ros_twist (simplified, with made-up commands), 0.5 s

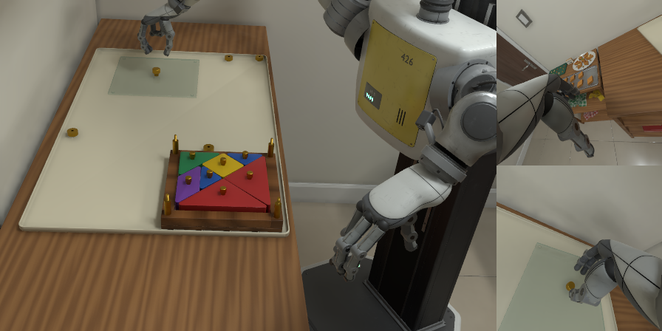R 454 -633 100, 0 1 -100, 72 -70 -1, 39, tips 14 23 134, 25 78 136, 7 78 135, -11 43 72. L 472 422 234, 0 0 -100, -100 0 0, 104, tips 9 10 133, 25 -112 135, 6 -113 135, -11 -113 131. Base. Camera 943 894 810, -39 -72 -57, -90 43 6

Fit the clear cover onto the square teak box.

right_twist: {linear: {x: -0.004, y: -0.040, z: -0.088}, angular: {x: -0.01, y: 0.00, z: 0.00}}
right_gripper: {position: 0.039}
right_thumb: {thumb_x: 0.000, thumb_y: 0.000, thumb_z: 0.000}
right_index: {index_x: 0.000, index_y: 0.000, index_z: 0.000}
right_middle: {middle_x: 0.000, middle_y: 0.000, middle_z: 0.000}
right_ring: {ring_x: 0.000, ring_y: 0.000, ring_z: 0.000}
left_twist: {linear: {x: 0.000, y: 0.000, z: 0.000}, angular: {x: 0.00, y: 0.00, z: 0.00}}
left_gripper: {position: 0.104}
left_thumb: {thumb_x: 0.000, thumb_y: 0.000, thumb_z: 0.000}
left_index: {index_x: 0.000, index_y: 0.000, index_z: 0.000}
left_middle: {middle_x: 0.000, middle_y: 0.000, middle_z: 0.000}
left_ring: {ring_x: 0.000, ring_y: 0.000, ring_z: 0.000}
cmd_vel: {linear: {x: 0.000, y: 0.000}, angular: {z: 0.000}}
